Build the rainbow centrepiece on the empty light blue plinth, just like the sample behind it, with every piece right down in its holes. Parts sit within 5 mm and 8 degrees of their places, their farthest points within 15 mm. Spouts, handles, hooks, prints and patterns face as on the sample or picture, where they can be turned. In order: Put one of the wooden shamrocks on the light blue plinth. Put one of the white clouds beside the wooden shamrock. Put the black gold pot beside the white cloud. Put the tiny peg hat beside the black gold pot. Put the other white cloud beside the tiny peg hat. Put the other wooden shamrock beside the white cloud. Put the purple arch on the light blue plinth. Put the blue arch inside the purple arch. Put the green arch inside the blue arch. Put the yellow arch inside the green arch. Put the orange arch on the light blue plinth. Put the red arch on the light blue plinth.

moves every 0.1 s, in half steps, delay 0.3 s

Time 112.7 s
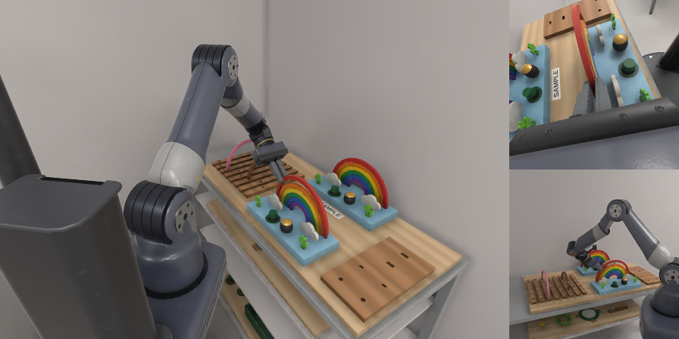C530 R523631457541563434415500447008e477536437

hold
hold
R500500498502500500510
hold
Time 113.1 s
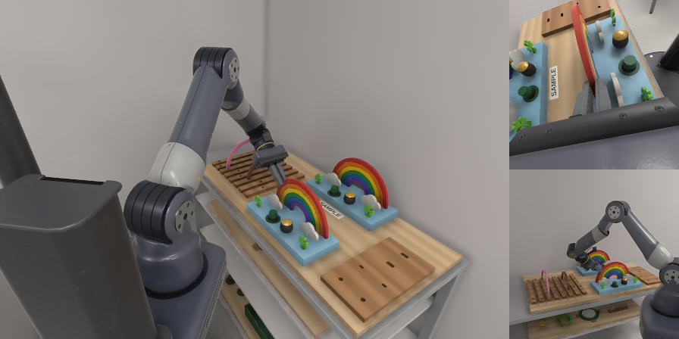C530 R523634456541563434415500447008e477537438

R500498498
hold
R498498500
R496492504
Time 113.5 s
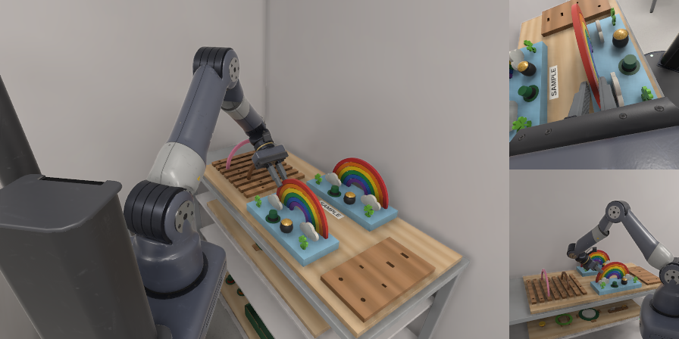C530 R523634456541563434415501447017e477537438

R494482508500500500540
R486464516500500500540
R478448519500500500540
R472436507500500500539
